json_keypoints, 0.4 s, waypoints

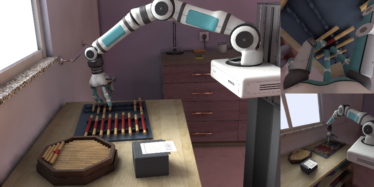R 647 -303 56, -12 0 -99, 99 -8 -12, 18, tips 0 -17 146, 113 -37 129, 10 14 147, -10 13 147, -113 -36 129. Base. Camera 649 1249 588, -11 -94 -31, -99 13 -4
{"arm": {"points": [662.0, -303.9, 174.8, 628.5, -301.9, 58.1, 665.8, -304.8, 53.4], "thumb": [0.0, -17.2, 146.4], "index": [113.1, -36.8, 128.9], "middle": [9.9, 13.5, 146.7], "ring": [-9.9, 13.3, 146.6], "little": [-112.5, -36.3, 129.3]}, "base": [0.0, 0.0, 0.000]}

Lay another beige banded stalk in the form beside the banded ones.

{"arm": {"points": [661.7, -304.5, 148.9, 628.1, -302.4, 32.2, 665.5, -305.4, 27.5], "thumb": [0.0, -17.5, 147.0], "index": [112.9, -36.9, 129.1], "middle": [9.9, 13.5, 146.9], "ring": [-9.5, 13.4, 147.2], "little": [-113.3, -36.5, 129.5]}}
